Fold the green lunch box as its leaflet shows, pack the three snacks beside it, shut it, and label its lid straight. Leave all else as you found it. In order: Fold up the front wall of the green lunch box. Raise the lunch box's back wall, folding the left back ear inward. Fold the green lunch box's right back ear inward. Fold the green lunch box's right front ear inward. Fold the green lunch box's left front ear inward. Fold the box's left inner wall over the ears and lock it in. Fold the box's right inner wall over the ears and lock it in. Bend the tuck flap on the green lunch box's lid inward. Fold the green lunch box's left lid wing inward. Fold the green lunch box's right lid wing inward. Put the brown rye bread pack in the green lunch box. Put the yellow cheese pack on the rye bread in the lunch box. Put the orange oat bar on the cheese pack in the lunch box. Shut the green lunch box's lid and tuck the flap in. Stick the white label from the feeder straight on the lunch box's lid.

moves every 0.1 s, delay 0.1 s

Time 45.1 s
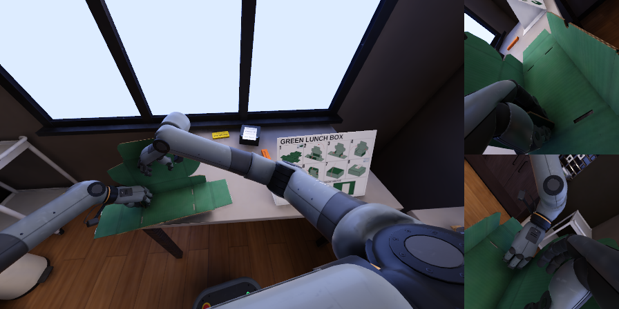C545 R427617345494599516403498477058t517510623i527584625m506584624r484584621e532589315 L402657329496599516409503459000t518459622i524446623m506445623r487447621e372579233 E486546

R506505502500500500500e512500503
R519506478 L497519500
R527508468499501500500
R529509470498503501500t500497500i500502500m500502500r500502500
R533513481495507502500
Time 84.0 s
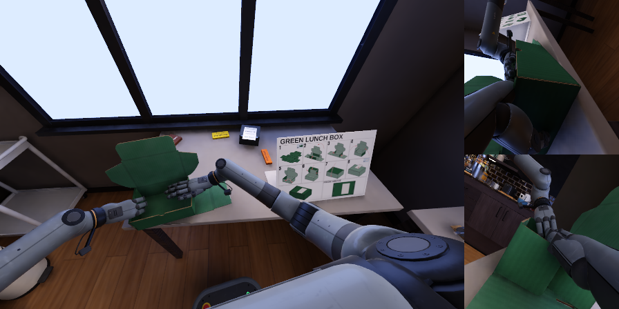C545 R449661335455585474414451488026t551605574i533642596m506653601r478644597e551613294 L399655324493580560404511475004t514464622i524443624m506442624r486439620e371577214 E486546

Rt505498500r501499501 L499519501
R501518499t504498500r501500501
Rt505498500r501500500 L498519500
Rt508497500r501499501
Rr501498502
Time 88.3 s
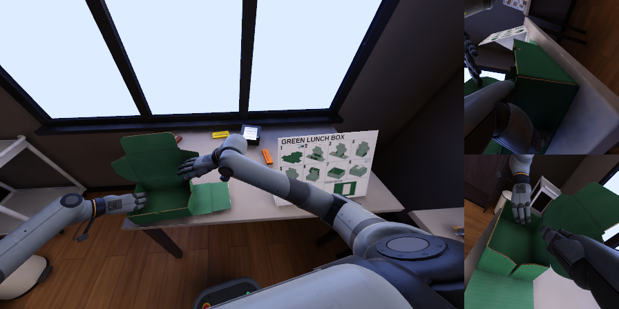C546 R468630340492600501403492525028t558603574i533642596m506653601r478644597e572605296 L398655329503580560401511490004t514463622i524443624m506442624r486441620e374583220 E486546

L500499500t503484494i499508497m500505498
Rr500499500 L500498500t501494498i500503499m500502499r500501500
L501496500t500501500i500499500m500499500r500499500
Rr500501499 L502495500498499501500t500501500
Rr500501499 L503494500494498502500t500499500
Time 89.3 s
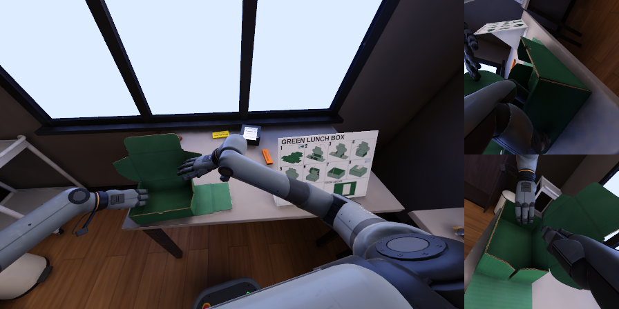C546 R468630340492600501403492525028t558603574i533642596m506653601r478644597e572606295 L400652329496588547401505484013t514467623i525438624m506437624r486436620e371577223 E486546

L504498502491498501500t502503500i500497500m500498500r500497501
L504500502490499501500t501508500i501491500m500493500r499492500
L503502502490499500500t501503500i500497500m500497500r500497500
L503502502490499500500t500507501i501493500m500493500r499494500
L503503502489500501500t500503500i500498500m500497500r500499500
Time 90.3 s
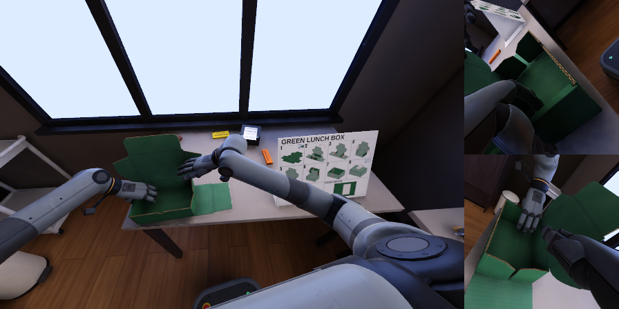C546 R468630340492600501403492525028t558603574i533642596m506653601r478644597e572606295 L404655330493599512402495481042t516483623i526424624m506424624r485424621e374579239 E486546

hold
Li500497501
hold
L499504500500500501500
L499507500i500497501
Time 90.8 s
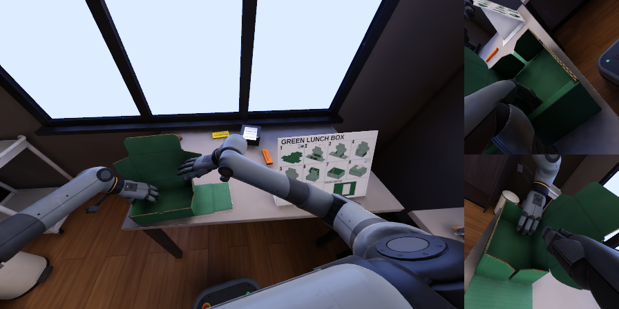C546 R468630340492600501403492525028t558603574i533642596m506653601r478644597e572606296 L404656330493599508402495481046t516485623i526423624m506421625r485422621e374580242 E486546

L499510499
L499512499
L499515499i500496501
L498516499i500495501
L497517499i501493501
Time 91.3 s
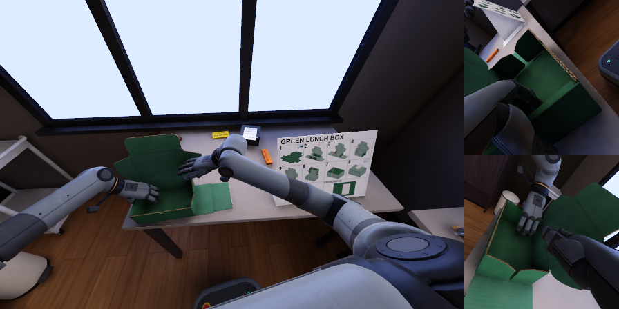C546 R468630340492600501403492525028t558603574i533642596m506653601r478644597e571606296 L404657331494599509402496481045t516485623i526425624m506421625r485422621e374580243 E486546

hold
Lt501500501i501491501
hold
Lt501499501i501490502
Lt500499500i501490502
Rt500498503i499496505m500492508r500498502 L498516499i501490502
Rt499491510i498486513m500453525r502478517 Li501489502
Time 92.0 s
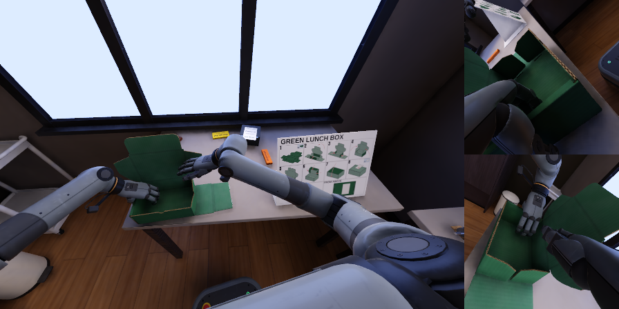C546 R468630341492600501403492525028t558603574i533642596m506653601r478644597e571606296 L404657331495599509402496481045t517485624i526424624m506421625r485422621e375581243 E486546

Rt493484516i498480517m500404508r507424519
Rt483480516i497477517m500399461r509398481 Li501488502
Rt480483511m500436440r506420446 Li501487502
Rt485491504m500481454r502466444 Li501487501
Rt493494502i499492504r500496472 Li501486501
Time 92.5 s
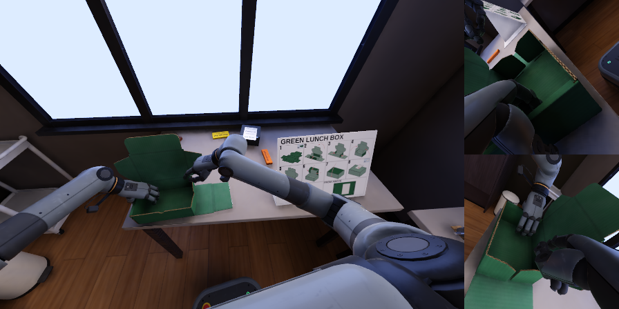C545 R468630341492600501403492525000t543584592i530618617m506541582r487541589e571606296 L404657331495599509402497481045t517485624i526424625m506421625r485422621e375581243 E486546

Rt497497501m500500495r500501492
R500503502499501500500t498499499r500501497 Li501485501
R511507498498508500500t499499500i500499500 L499518499
R523511494497515501500t500499501 Li501484500
R528513492497518502500 L499519499
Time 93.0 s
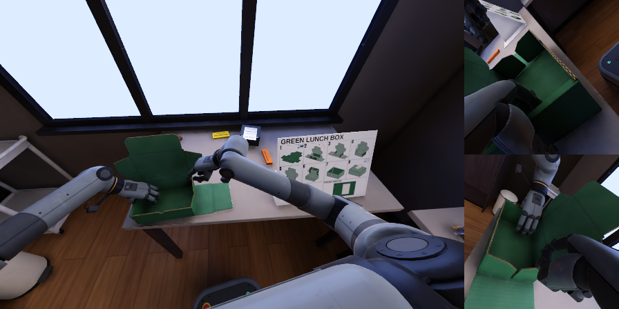C546 R470631340492600501405492530000t535578593i529610621m506540565r487538559e573607294 L404657331495599509402497481045t517485624i526424625m506421625r485422621e375580243 E486546

R529514492497519502500 L499518499i502484500
R533517494497518501500 Li502483501
R538520495497517499500
R543523499498513497500
R545526503499508494500
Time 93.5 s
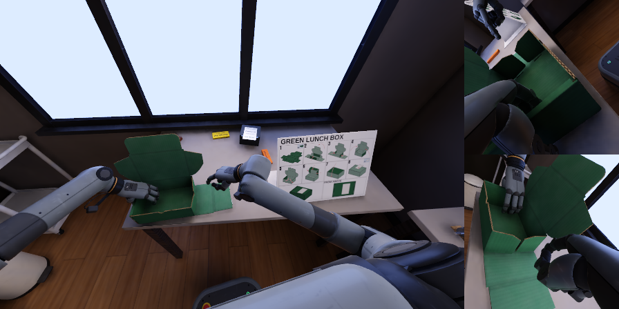C545 R489639334489599499421492560000t535577594i530610620m506540565r487538559e586611274 L404657331495599509402497481046t517485624i526423624m506421625r485422621e375581243 E486546

R545527508500504492500 Li502483500
R542525510501501492500
R525516507500500495500
R507506504 Li502482500
hold
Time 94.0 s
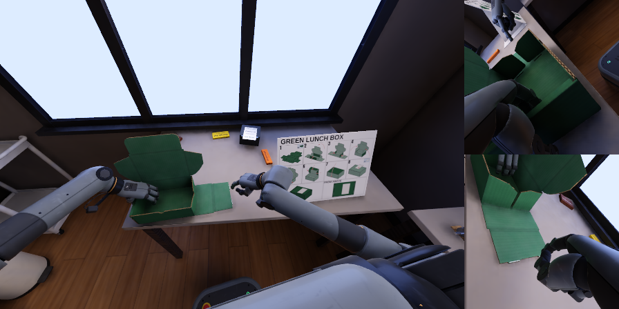C545 R511651336500600500425500566000t535577595i530610620m506540565r487538559e597605264 L403657331495599509402497481046t517485624i526423624m506421625r485422621e374581243 E486546

hold
hold
hold
R499501502
R500500502 Li502482501
hold
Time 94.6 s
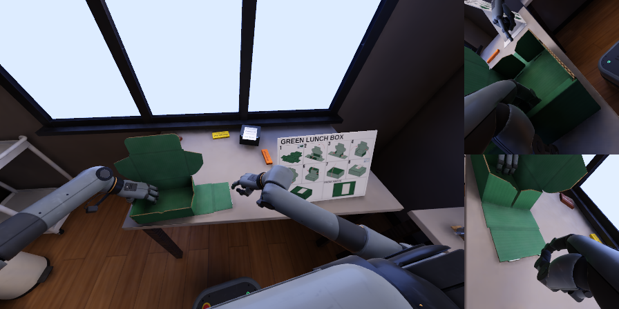C545 R511651336500600500425500566000t535577595i530610620m506540565r487538559e597605264 L403657331495599509402497481046t517485624i526422624m506421625r485422621e375581243 E486546

hold
hold
hold
R498518503
R497533502
R498530502500499500500 Li502481499
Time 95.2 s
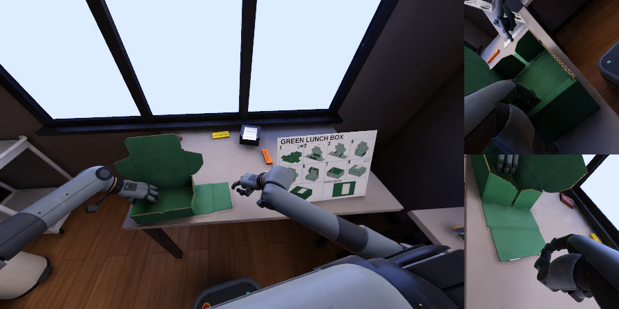C545 R511653336500600500425500566000t535577594i530610620m506540565r487538559e597606263 L403657331495599509402497481046t517485624i526422625m506421625r485422621e375580243 E486546

R498519502
R498510502
hold
hold
R496503502
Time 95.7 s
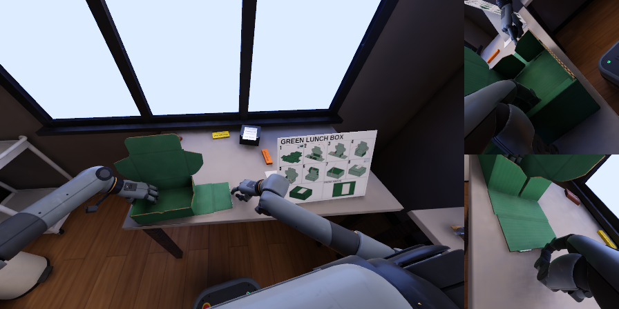C545 R511661336500600500424499566000t535577595i530610620m506540565r487538559e595608262 L403657331495599509402497481046t517485624i526422624m506421625r485422621e375581243 E486546

R492502502
R491502501
R490503500499500499500i500501500
R491503499
hold
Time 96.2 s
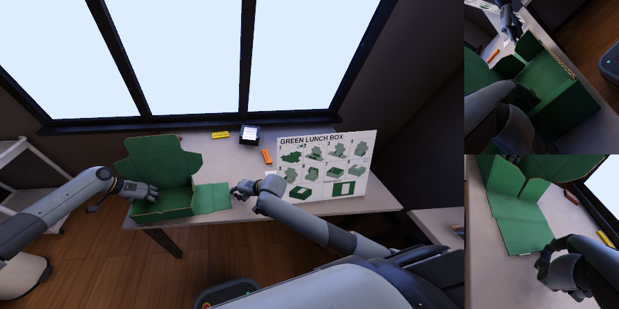C545 R508661336500600501425499567000t535577595i529606622m506540565r487538559e593609262 L403657331494599509402496481046t517485624i526422624m506421625r485422621e374581243 E486546

R493504499i501506498 L500518499i502480500
hold
R494504499
R496504499i501508497
R498504500498497500500
R497506500497497506500i501509497
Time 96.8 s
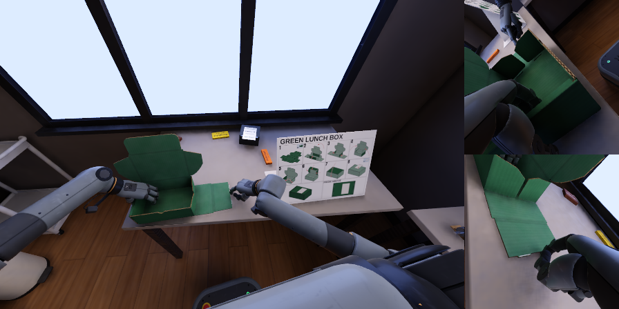C545 R508661336500600501426499567000t535577595i529606622m506540565r487538559e593609262 L403657331494599509402496481046t517485624i526422624m506421625r485422621e374581243 E486546

R497508500496498513500i501510496 L501519500
R496509500496498516500
R495509500497498516500
R494509500497498516500i501511495
R494508500496498516500i501511495 Li502480501
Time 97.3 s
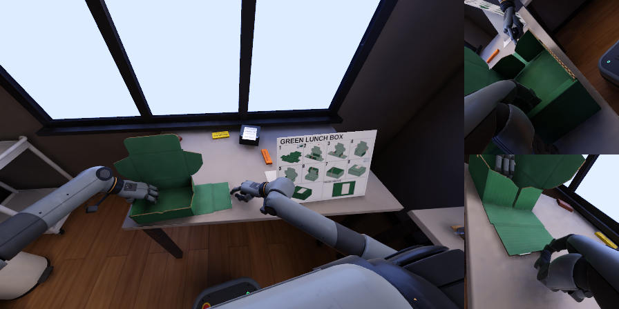C545 R509664336477597498427485567000t535577595i529607622m506540565r487538559e597606259 L403657331495599509402496481046t517485624i526423624m506421625r485422621e374581243 E486546

R493503500497498514500i501512495
R492498500498498510500
R492495500498498509500
R493495501498497508500i501511495 Li502479499
R498498504499498504500 Li502479499
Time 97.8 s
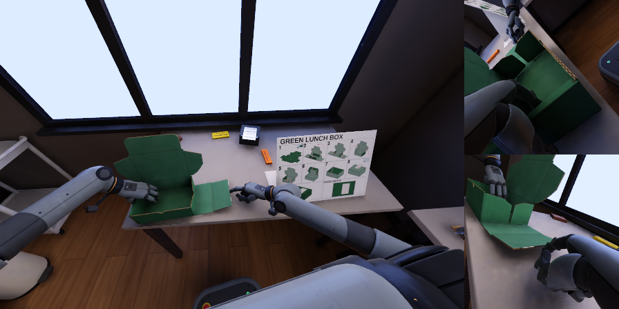C545 R507664335454589494433470568000t535577595i530616618m506540565r487538559e602600262 L403656331495599509402496481046t517485624i526423626m506421625r485422621e374581244 E486546

Ri500502499 L501519499
R500501502499500501500i500502499 L502519499i502481499
Ri500501500 L502519500
Ri500498501
Ri500496502
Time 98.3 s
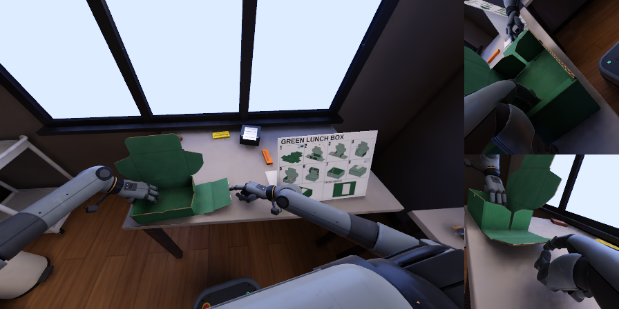C545 R508663335450587493433468567000t535577595i531620616m506540565r487538559e604598264 L404657331495599509402497481046t517485624i526422625m506421625r485422621e375581244 E486546

R497501503500499499500i499494503
R486495502502495499500i499494502 L501518499
R474489502505491499500i499494502
R469484503507488497500i500496502 L500518499i502479499
R469480504507486496500i500498501
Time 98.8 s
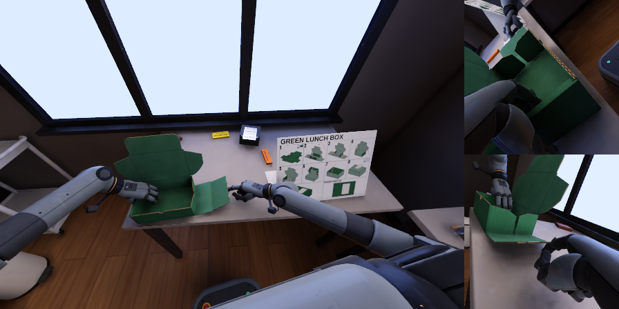C545 R502660335452587493429466561000t535577595i530611620m506540565r487538559e603599267 L403657331495599509402496481046t517485624i526423625m506421625r485422621e375581243 E486546

R471477505508485495500
R472476505508484495500i500499500
R470478505508484498500 Li502480500
R466480505507483500500i500502499
R464483505506483501500
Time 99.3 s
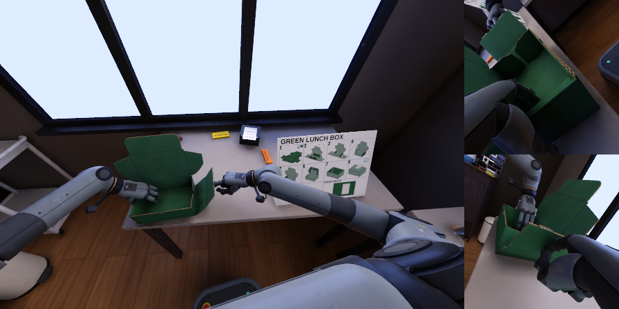C545 R486647336460592494413464532000t535577595i529607622m506540565r487538559e597598281 L403657331495599509402496481047t517485624i526421624m506421625r485422621e375581243 E486546

R464487505506485501500i500503499
R466492504505488501500i500503499 Li502481500
R471495503504491501500i500504499
R483498503502495500500
Ri501505498
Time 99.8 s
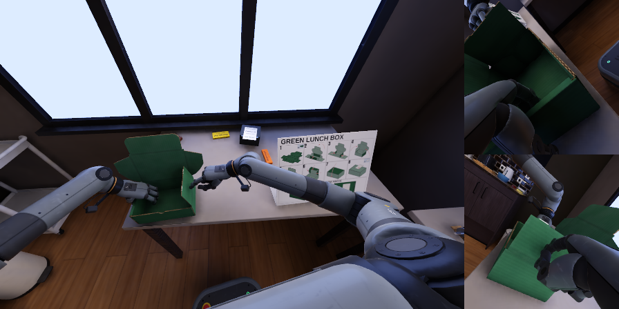C545 R469640338460592494408461505000t535577595i529607622m506540565r487538559e584599295 L403657331495599509402496481047t517485624i526421624m506421625r485422621e375581243 E486546

R498502502i501506498 Li502482501
hold
Ri500502499
Rt500493508i500501500m500499504r500499501 Li502481500
Rt497472524i500499501m500501523r501497514
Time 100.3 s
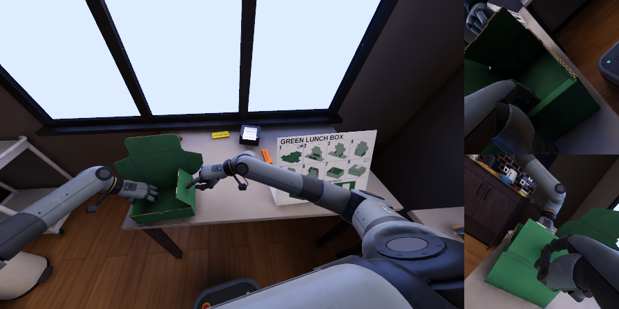C545 R467640338460592494408460503000t535577595i529609621m506540565r487538559e582599296 L403656331495599509402496481046t517485624i526422625m506421625r485422621e374581243 E486546

Rt491443530i500498502m500527552r500510545 Li502481499
Rt486428522i500498502m500559554r497547560
Rt484438506m500558535r495564547
Rt489459497m500539510r495560518
Rm500520500
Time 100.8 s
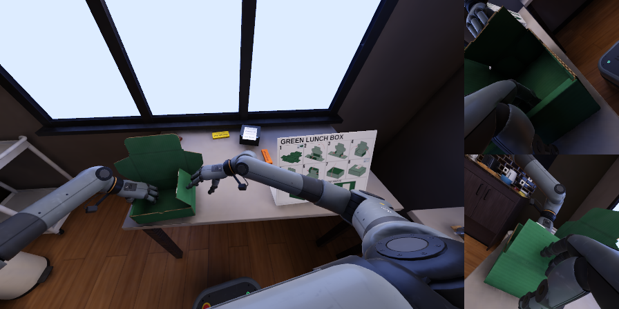C545 R467640338460591494408460503073t523507626i529607623m506587625r485573621e582599296 L403657331495599509402497481046t517485624i526422625m506421625r485422621e375581243 E486546

Rr499514498
R499504503t499497499
hold
hold
R492503500501500501500t500503501i500498501m500498500r500497500
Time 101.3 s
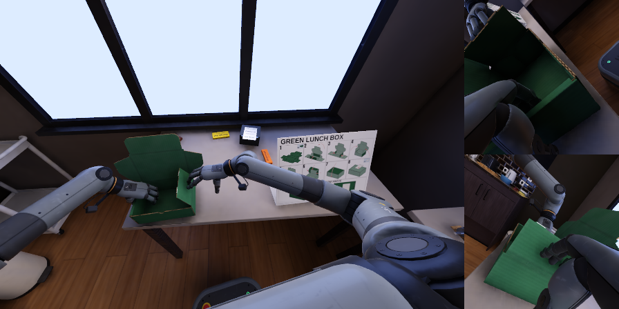C545 R467640338460591494408460503096t517487622i529606624m506606625r482607621e583599296 L403657331495599509402497481046t517485624i526422625m506421625r485422621e375581243 E486546

R486502498503499502500t500506502i500496501m500499500r501494500
R483501496504499501500t500515504i499492503m500496501
R483501496504499501500t500519504i499490503m500495501r500495500
R484503498502498499500t500525503i499486502m500493500
R485504500501498498500t500520501i499488501m500494499r500495500
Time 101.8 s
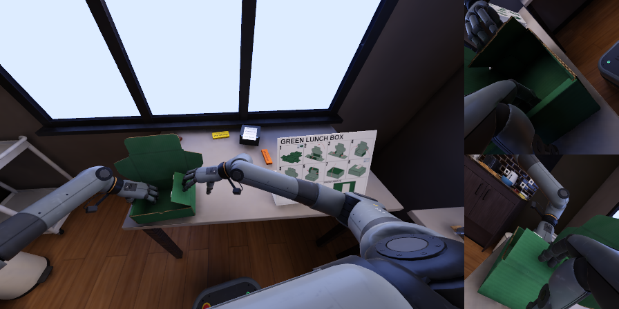C545 R461639335457590499410457499077t517503626i528595627m506599626r483600621e580602296 L403657331495599509402496481046t517485624i526422625m506421625r485422621e375581243 E486546

R485504502501498496500t500515500i499490500m500495499
R486505503500498495500t500508499m500496500r500495500 Li502481499
R487505504500498494500t501507498i500494499m500496500
R488505503500498494500t501503498m500496500r500495500
R489505504501497493500t499487498i500499498m500489500r501486500
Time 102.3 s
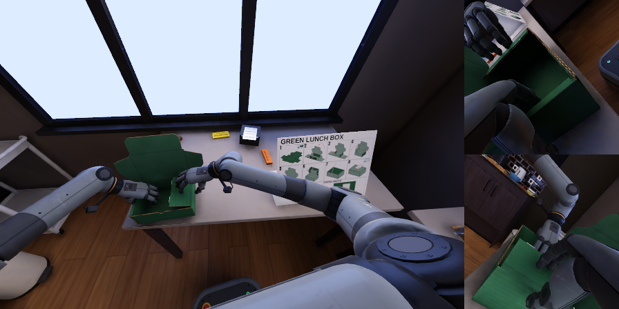C545 R454640335464593498407464495046t518524625i527581626m506591625r483594621e573602300 L403657331495599509402496481047t517485624i526421624m506421625r485422621e375581243 E486546

R490505503501497492500t499487499i500502498m500492500r501489500 Li502482500
R491506503500498492500t499484499i501509498m500499500r500498500 L501518499
R491506503500498492500t500496499i500505499m500499500r500499500
R493507504501498491500t500497500m500502500r500501500 Li502482501
R493507505501498491500t500503500i500496501m500498500r500498500
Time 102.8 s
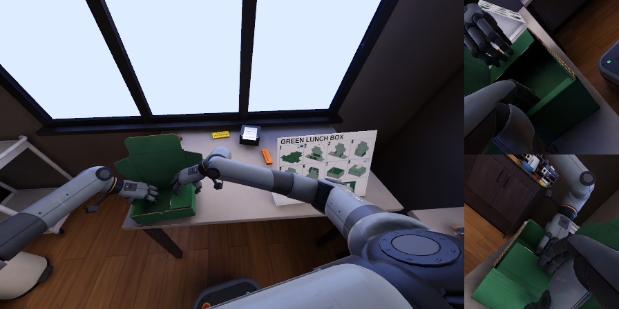C545 R450642335478598498403478490059t517509624i527586624m506584625r484585621e565599306 L403657331495599509402497481047t517485624i526421624m506421625r485422621e375581243 E486546

R494509506501499491500t500507500i500495501m500498500r500498500
R495509506501499491500t501515498i499491500m500496499r500495500 L501519499
R497511505503500490500t501522497i499487499m500493499 Li502482500
R497512505506500488500t502528494i499485498m500491499r500495500
R497514504508500487500t501525495i499488498
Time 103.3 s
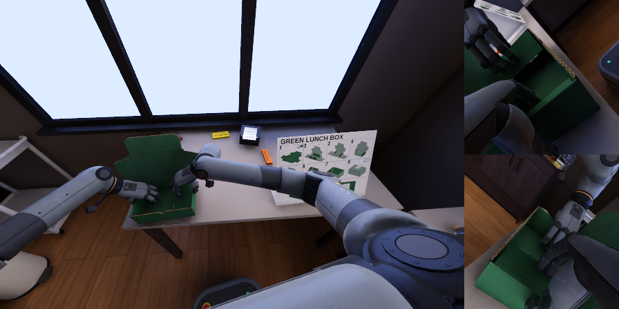C545 R449646337497600502401497488043t518518623i526577624m506578624r484580621e557596311 L403657331495599509402497481046t517485624i526422625m506421625r485422621e374581243 E486546

R496516504509501487500t501527493i499486497m500491499r501493500
R496518504508501488500t501525494i499488498m500492499r501492499
R496518504508501490500t502525493m500493499r501492499
R496517504508501493500t502525493i500493499m500494499r501493500 Li502480500
R496516503507501495500t502520495i500499500m500497500 Li502479499
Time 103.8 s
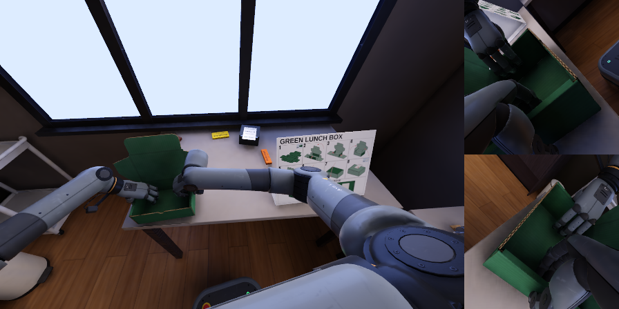C545 R450652339519596518403521491021t517527622i525562622m506567623r485570621e549594313 L403657331494599509402496481046t517485624i526423625m506421625r485422621e374581244 E486546

R497515503504500497500t501514497i500500501m500501501
R498514504t501509498i500502501m500504501
R499511504499500499500t501506499i500503501m500504501 L501520500
Rt501504500i500504501m500503501
Ri500502501
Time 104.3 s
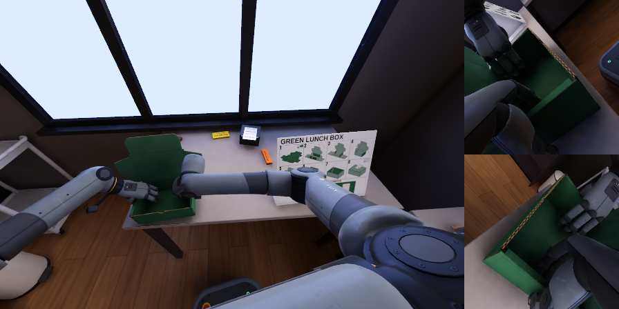C545 R451654339523595523403525493026t517525623i525566623m506568623r486566621e548595313 L403657331495599509402497481046t517485624i526422624m506421625r485422621e374581244 E486546

R499506502t502514497i500495499m500498500 Li502480500
R501504502t502523493i499489497m500495498
R502504503t503525492i499488496m500495498
R502505503t503526492i499484496m500491498r500498500
R502504502t503524492r500497500
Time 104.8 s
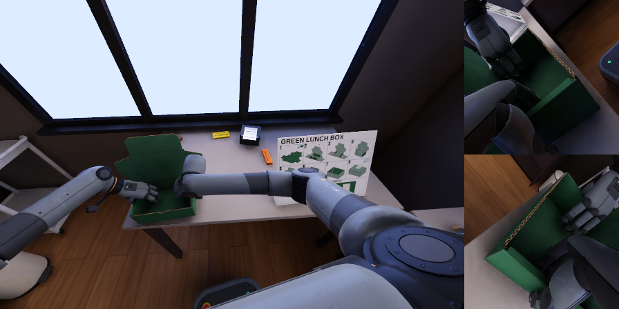C545 R452655339523595523403525493023t517528622i525567623m506568624r486566621e549595313 L403657331495599509402497481046t517485624i526422624m506421625r485422621e375581243 E486546

R503504502
R502505502t503523492i499485495m500492497r500497500
R501504502i499485495m500493498r500497500
Rm500494498r500497500
Rt503517494i499488496r500497500
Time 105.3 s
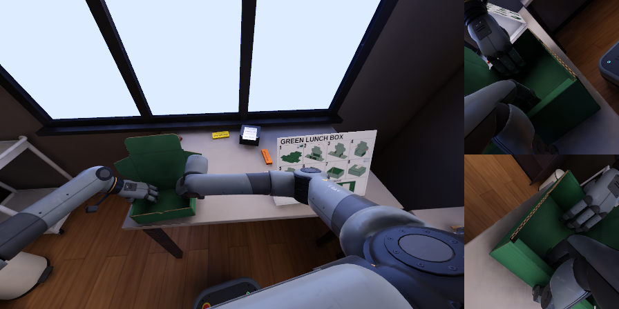C545 R453655339523594523403525493006t516537620i525559622m506561622r486562621e551595312 L403657331495599509402497481046t517485624i526422624m506421625r485422621e375581243 E486546

Ri499488496m500496499
Rt504518494m500495499r500497499
Rt504519493i499487495r500495498
Rt504520493m500494498
Ri499486495
R498504502t504521492
R498504502500500501500t504519493i499487495r500497499
R499505502504498505500t504517494i499489495m500496498r500498499
R500505501507496509500t503515495i499490496m500497499 Li502480500
